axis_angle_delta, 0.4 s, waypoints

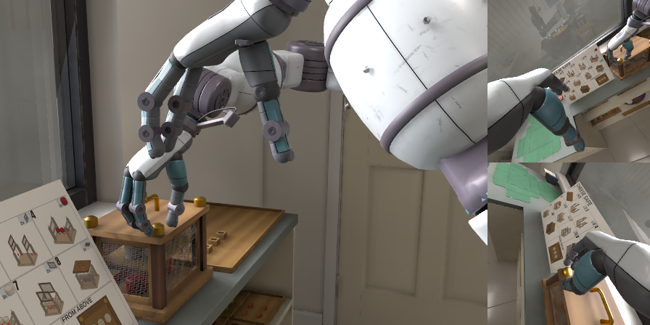R 697 227 193, -1 -4 -100, 62 78 -4, 31, tips 21 32 153, 33 83 154, 9 83 154. L 459 546 411, 0 1 -100, -100 2 0, 119, tips 21 14 152, 30 -130 154, 6 -130 154. Base. Camera 230 1171 543, 30 -93 -23, -95 -31 0

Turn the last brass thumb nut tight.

right position: 0.2 0.1 0.0; rotation: 0.02 0.01 1.00 33.4; gripper: 3.1; thumb: 0.0 -0.1 0.0; index: 0.0 0.0 0.0
left position: 0.0 0.0 0.0
